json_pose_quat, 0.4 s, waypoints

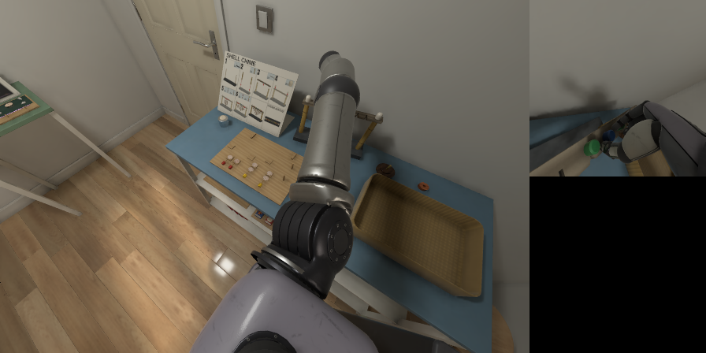R 188 -761 1026, -4 -6 -100, -84 -54 6, 12, tips 12 22 105, 12 56 105, 5 37 62, -8 34 55. Base. Head -55 58. Camera 90 -60 1490, 30 -43 -85, -82 -57 0
{"arm": {"position": [0.188, -0.761, 1.026], "rotation": [0.033, 0.877, -0.479, -0.003], "gripper": 0.012, "thumb": [0.012, 0.022, 0.105], "index": [0.012, 0.056, 0.105], "middle": [0.005, 0.037, 0.062], "ring": [-0.008, 0.034, 0.055]}, "base": [0.000, 0.000, 0.000], "head": [-0.961, 1.011]}

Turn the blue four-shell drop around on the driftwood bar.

{"arm": {"position": [0.188, -0.761, 1.025], "gripper": 0.004, "thumb": [0.012, 0.027, 0.105], "index": [0.012, 0.052, 0.105]}}
